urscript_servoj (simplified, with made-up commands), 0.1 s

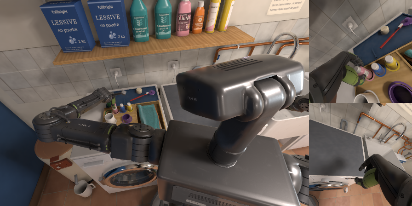R joints 48 78 -38 128 70 -71 50, 426 -285 213, 0 17 -98, 100 1 1, 13, tips 15 27 125, 15 67 126, 6 44 74, -9 40 66, -21 39 60. L joints 57 99 -77 106 55 -43 57, 397 565 100, 3 2 -100, -87 -50 -4, 25, tips 15 -27 124, 23 -65 125, 6 -68 125, -10 -42 56, -22 -42 51. Torso joints 466. Base. Camera -166 101 788, 67 21 -72, 26 -96 -5
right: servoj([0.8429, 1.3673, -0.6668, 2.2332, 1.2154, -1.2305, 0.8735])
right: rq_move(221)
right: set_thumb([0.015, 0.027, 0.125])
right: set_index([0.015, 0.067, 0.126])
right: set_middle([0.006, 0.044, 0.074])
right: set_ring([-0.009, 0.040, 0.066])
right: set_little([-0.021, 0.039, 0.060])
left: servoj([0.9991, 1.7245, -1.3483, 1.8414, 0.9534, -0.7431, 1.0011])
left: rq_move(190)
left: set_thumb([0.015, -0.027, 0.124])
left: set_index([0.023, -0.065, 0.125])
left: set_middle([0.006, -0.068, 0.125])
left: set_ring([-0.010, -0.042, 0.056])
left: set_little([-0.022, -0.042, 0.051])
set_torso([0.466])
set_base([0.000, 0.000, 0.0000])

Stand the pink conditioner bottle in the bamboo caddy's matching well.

right: rq_move(222)
right: set_index([0.015, 0.066, 0.126])
right: set_middle([0.006, 0.043, 0.073])
right: set_little([-0.021, 0.039, 0.059])
left: servoj([0.9952, 1.7247, -1.3549, 1.8460, 0.9328, -0.7371, 1.0194])
left: rq_move(229)
left: set_thumb([0.013, -0.038, 0.121])
left: set_index([0.023, -0.062, 0.124])
left: set_middle([0.007, -0.060, 0.122])
left: set_ring([-0.010, -0.043, 0.056])
left: set_little([-0.021, -0.042, 0.051])
set_base([0.000, 0.000, -0.0002])
